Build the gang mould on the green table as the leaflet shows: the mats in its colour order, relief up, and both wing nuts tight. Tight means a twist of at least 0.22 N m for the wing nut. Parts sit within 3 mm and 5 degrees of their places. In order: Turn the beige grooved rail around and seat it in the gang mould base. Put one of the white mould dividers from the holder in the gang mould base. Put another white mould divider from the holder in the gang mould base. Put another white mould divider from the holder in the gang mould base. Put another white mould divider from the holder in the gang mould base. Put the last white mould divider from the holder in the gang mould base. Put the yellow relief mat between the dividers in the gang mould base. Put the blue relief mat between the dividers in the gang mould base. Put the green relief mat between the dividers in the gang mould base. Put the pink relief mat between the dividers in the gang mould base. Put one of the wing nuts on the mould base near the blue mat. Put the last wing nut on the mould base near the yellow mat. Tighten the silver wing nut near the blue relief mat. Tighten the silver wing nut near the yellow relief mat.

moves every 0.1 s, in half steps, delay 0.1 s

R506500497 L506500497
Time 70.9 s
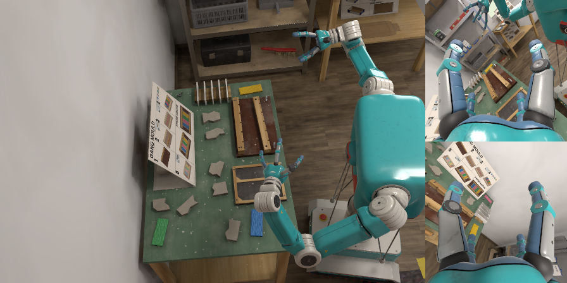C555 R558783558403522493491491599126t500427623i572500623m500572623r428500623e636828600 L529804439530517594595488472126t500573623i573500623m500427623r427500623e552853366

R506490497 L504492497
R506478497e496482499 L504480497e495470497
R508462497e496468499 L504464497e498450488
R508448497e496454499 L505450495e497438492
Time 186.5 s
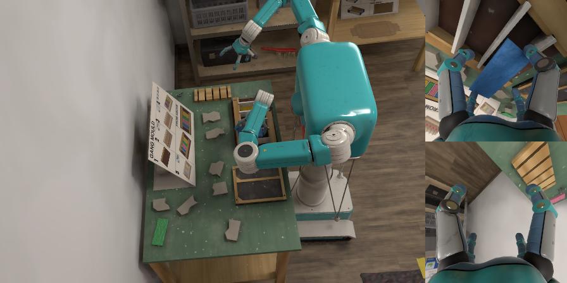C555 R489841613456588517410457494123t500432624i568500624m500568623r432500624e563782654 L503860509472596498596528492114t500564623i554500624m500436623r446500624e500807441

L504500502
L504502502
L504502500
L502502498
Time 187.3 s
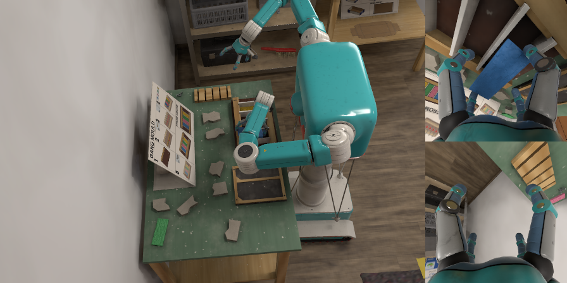C555 R489841613456588517410457494123t500432624i568500624m500568623r432500624e563782654 L504862510472596498596528491114t500564623i554500624m500436623r446500624e500808441

L500506498
L502508498
L502508500
L502508500
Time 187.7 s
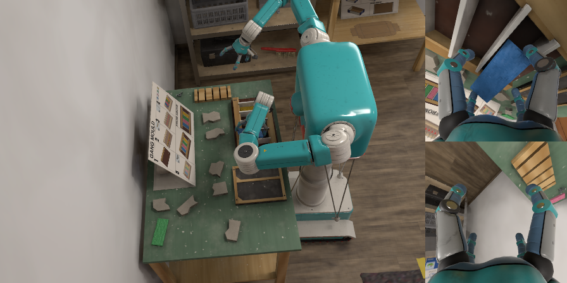C555 R489841613456588517410457494123t500432624i568500624m500568623r432500624e563782654 L504863510472596498596528491114t500563623i554500624m500436623r446500624e500809441

L502508500
L502508500
L502508500
L502508500
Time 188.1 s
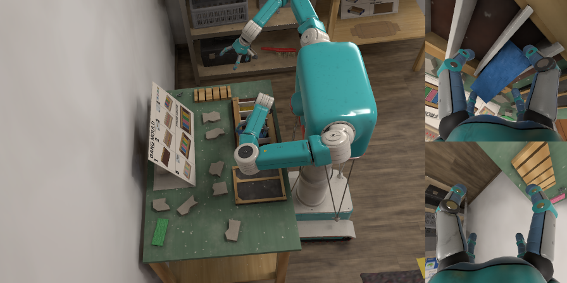C555 R489841613456588517410457494123t500432624i568500624m500568623r432500624e563782654 L504865510472596498596528491114t500563623i554500624m500436623r446500624e500810441

L502508498
L500508498
L500508500
L502498500
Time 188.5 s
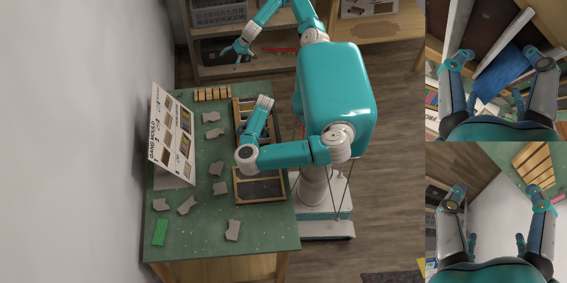C555 R489841613456588517410457494123t500432624i568500624m500568623r432500624e563782654 L504868510472596498596528492114t500563623i554500624m500436623r446500624e500811441

L502494500
hold
hold
Lt500495501m501512502
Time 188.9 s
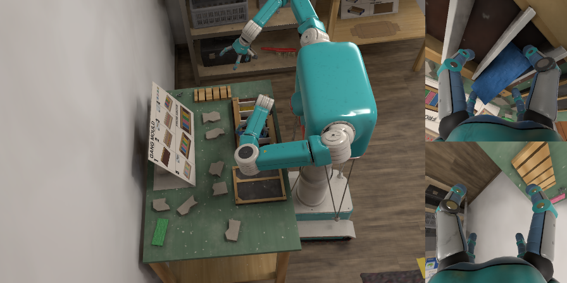C555 R489841613456588517410457494123t500432624i568500624m500568623r432500624e563782654 L504867510472596498596528491114t500563623i554500624m500436623r446500624e500811441

hold
hold
L502498498506502499500
L502500498512504499500
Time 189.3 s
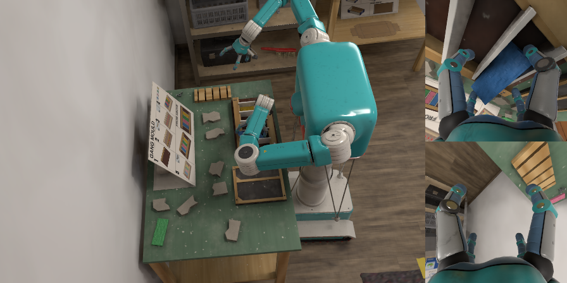C555 R489841613456588517410457494123t500432624i568500624m500568623r432500624e563782654 L504867510472596498596528491114t500564623i554500624m500436623r446500624e500811440

L502502496518506498500
L502502496526506497500
L502506496532508496500
L501508494534508496500
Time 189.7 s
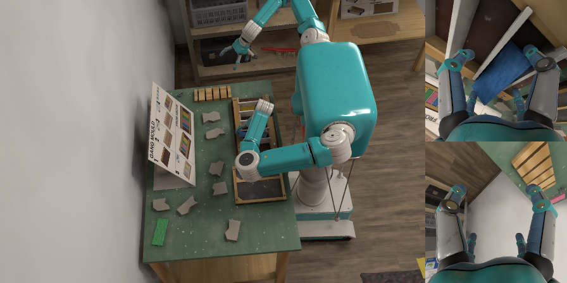C555 R489841613456588517410457494123t500432624i568500624m500568623r432500624e563782654 L504868510474595515596528492114t500564623i554500624m500436623r446500624e502815429

L502504496532508498500
L502502496530508499500
L502502498526506499500
L502502498518504498500
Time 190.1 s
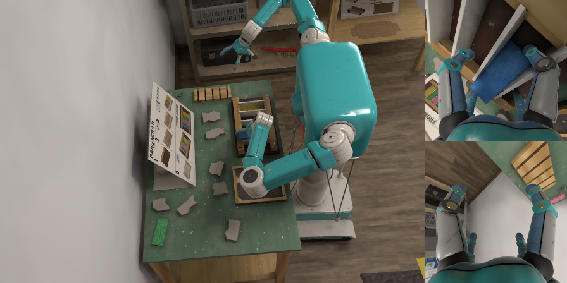C555 R489841613456588517410457494123t500432624i568500624m500568623r432500624e563782654 L504870509477589540596528494114t500564623i554500624m500436623r446500624e506820416

L502502498510502499500
L500504498504502500500
L500498500500500500500
hold
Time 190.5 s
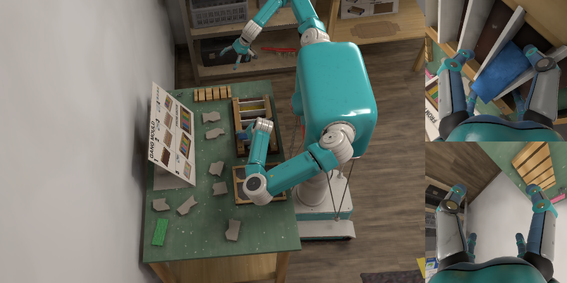C555 R489841613456588517410457494123t500432624i568500624m500568623r432500624e563782654 L504869509477587543596528494114t500564623i554500624m500436623r445500624e507821415

hold
hold
hold
hold
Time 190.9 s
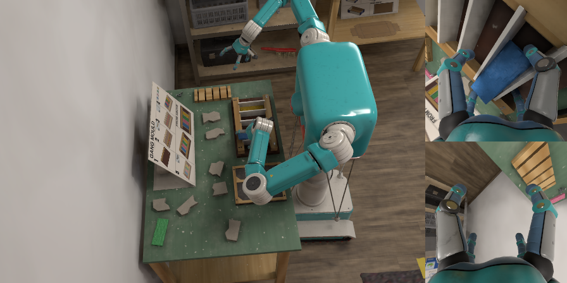C555 R489841613456588517410457494123t500432624i568500624m500568623r432500624e563782654 L504869509477587543596528494114t500564623i554500624m500436623r446500624e507821415

hold
L502500498504504500500
L500504498506504501500
L500508498508504501500
L500510496506506499500
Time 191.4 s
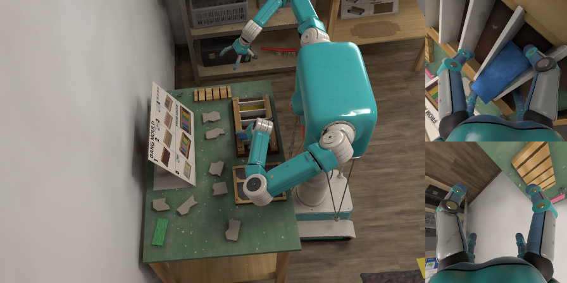C555 R489841613456588517410457494123t500432624i568500624m500568623r432500624e563782654 L504869509477586545596528494114t500564623i554500624m500436623r446500624e508821413

L500498500498500500500
hold
L500498498502502500500
L502498498m501510501
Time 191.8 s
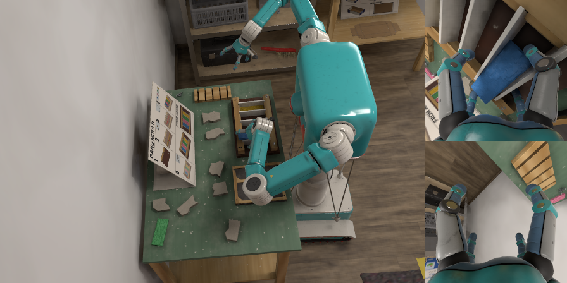C555 R489842613456588517410457494123t500432624i568500624m500568623r432500624e563782654 L504869509477587544596528494114t500564623i554500624m500437623r446500624e508821414

hold
hold
L502500498504504500500
L502504498506506501500
